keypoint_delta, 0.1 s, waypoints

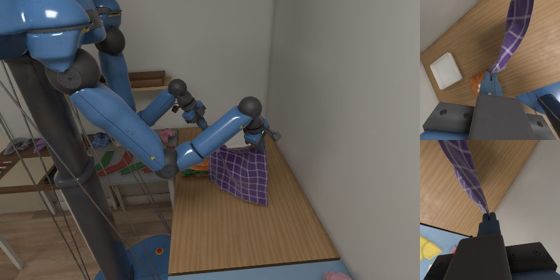R 172 528 787, 27 90 34, 55 -44 71, 2. L -46 529 959, 44 89 11, -53 36 -77, 2. Camera 895, -2 53 85, 100 5 0

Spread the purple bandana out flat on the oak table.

R502523499503497502497501496 L497523502505498502500501495
